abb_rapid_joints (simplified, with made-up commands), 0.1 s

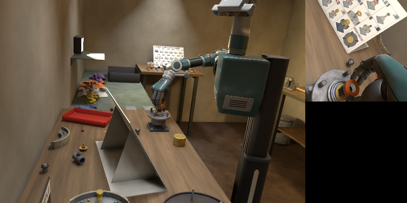R joints 81 98 -94 129 104 -46 -39, 361 -261 142, 5 0 -100, 49 87 3, 28, tips 15 26 124, 23 69 125, 6 68 125, -10 43 56, -22 41 51. Torso joints 743. Base. Camera 212 1047 555, 14 -95 -29, -98 -17 8
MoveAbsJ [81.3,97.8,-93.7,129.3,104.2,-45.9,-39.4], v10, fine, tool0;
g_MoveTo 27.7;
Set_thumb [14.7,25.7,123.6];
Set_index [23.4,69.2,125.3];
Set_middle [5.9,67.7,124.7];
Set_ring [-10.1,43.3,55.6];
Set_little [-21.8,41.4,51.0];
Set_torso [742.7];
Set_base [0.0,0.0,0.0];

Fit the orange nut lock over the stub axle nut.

MoveAbsJ [81.0,97.7,-94.0,129.2,103.9,-45.4,-39.5], v20, fine, tool0;
g_MoveTo 12.8;
Set_thumb [15.9,35.6,121.2];
Set_index [22.4,61.2,123.4];
Set_middle [5.9,65.3,123.4];
Set_ring [-10.2,43.6,55.3];
Set_little [-21.4,41.4,51.0];
Set_base [0.1,0.0,0.0];
